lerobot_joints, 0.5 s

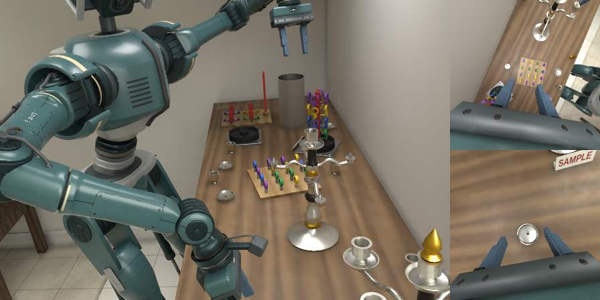R joints 95 68 -123 102 -101 41 19, 478 -349 863, 33 14 -93, 35 -94 -1, 76. L joints 117 70 -88 106 -67 95 -19, 421 299 1185, 17 -29 -94, -86 -51 0, 44. Torso joints 428. Base. Camera 708 -873 1439, -38 83 -41, 92 37 -10
{"right_j1.pos": 94.7, "right_j2.pos": 67.9, "right_j3.pos": -123.2, "right_j4.pos": 102.0, "right_j5.pos": -101.1, "right_j6.pos": 41.2, "right_j7.pos": 18.5, "right_grip.pos": 69, "left_j1.pos": 116.6, "left_j2.pos": 70.5, "left_j3.pos": -88.2, "left_j4.pos": 105.5, "left_j5.pos": -66.5, "left_j6.pos": 94.7, "left_j7.pos": -19.0, "left_grip.pos": 40, "t1.pos": 427.6, "forward.pos": 0.0, "left.pos": 0.0, "turn_left.pos": 0.0}

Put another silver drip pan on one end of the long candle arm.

{"right_j1.pos": 89.5, "right_j2.pos": 65.5, "right_j3.pos": -123.7, "right_j4.pos": 98.2, "right_j5.pos": -103.0, "right_j6.pos": 36.1, "right_j7.pos": 19.3, "right_grip.pos": 69, "left_j1.pos": 116.6, "left_j2.pos": 70.4, "left_j3.pos": -88.3, "left_j4.pos": 105.5, "left_j5.pos": -66.5, "left_j6.pos": 94.8, "left_j7.pos": -19.1, "left_grip.pos": 40, "t1.pos": 427.6, "forward.pos": 0.0, "left.pos": 0.0, "turn_left.pos": 0.0}
